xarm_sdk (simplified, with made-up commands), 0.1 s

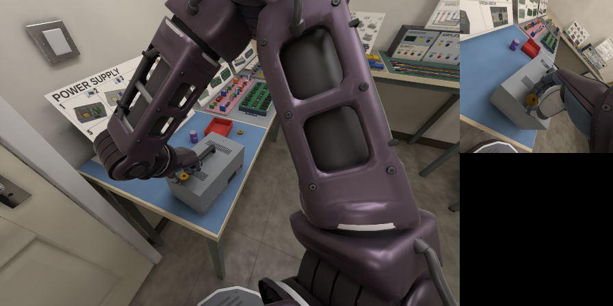R 407 -78 128, 0 1 -100, 54 -84 0, 25, tips 13 20 105, 20 58 106, 5 59 105, -8 34 55, -18 33 50. Base. Head -31 46. Camera 119 -41 483, 60 -36 -72, -51 -86 0
arm.set_servo_cartesian([407.4, -78.4, 128.4, -179.7, -0.1, 32.4])
arm.set_gripper_position(269)
arm.move_thumb(12.9, 20.3, 104.7)
arm.move_index(19.7, 58.2, 105.6)
arm.move_middle(5.3, 58.5, 105.1)
arm.move_ring(-8.4, 34.3, 54.9)
arm.move_little(-17.9, 32.8, 49.8)
base.move(0.0, 0.0, 0.0)
head.move(-30.8, 45.7)

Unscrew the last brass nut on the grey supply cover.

arm.set_servo_cartesian([408.1, -79.2, 127.9, -180.0, 0.3, 3.4])
arm.set_gripper_position(267)
arm.move_thumb(12.8, 20.4, 104.6)
arm.move_index(19.6, 58.1, 105.6)
arm.move_middle(5.3, 58.4, 105.0)
arm.move_ring(-8.5, 34.2, 54.3)
arm.move_little(-17.5, 32.4, 49.5)
